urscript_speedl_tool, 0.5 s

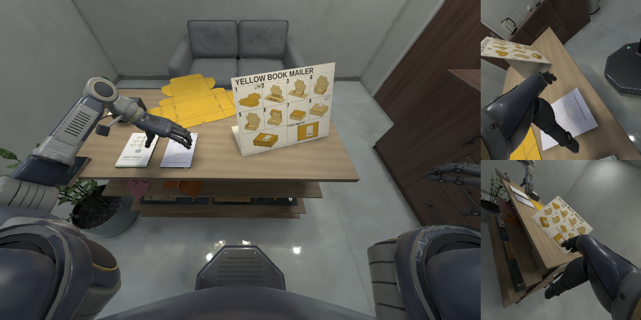R 530 378 163, -30 91 30, -64 -42 64, 96, tips 15 -12 123, 21 106 124, 4 106 125, -13 107 122, -28 104 102. L -265 458 384, 0 100 0, -100 0 1, 96, tips 15 29 113, 21 -123 113, 4 -123 114, -12 -124 111, -29 -120 90. Base. Head 0 54. Camera 552, 0 81 58, 100 0 0

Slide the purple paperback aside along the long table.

speedl(in_tool([-0.001, -0.001, 0.000, 0.00, 0.00, 0.00]), a=5) # right
rq_move(0) # right
set_thumb([0.000, 0.000, 0.000]) # right
set_index([0.000, 0.000, 0.000]) # right
set_middle([0.000, 0.000, 0.000]) # right
set_ring([0.000, 0.000, 0.000]) # right
set_little([0.000, 0.000, 0.000]) # right
speedl(in_tool([-0.001, -0.001, 0.112, 0.00, 0.00, 0.00]), a=5) # left
rq_move(0) # left
set_thumb([0.000, 0.000, 0.000]) # left
set_index([0.000, 0.000, 0.000]) # left
set_middle([0.000, 0.000, 0.000]) # left
set_ring([0.000, 0.000, 0.000]) # left
set_little([0.000, 0.000, 0.000]) # left
set_base([0.000, 0.000, 0.000])
set_head([0.00, 0.00])
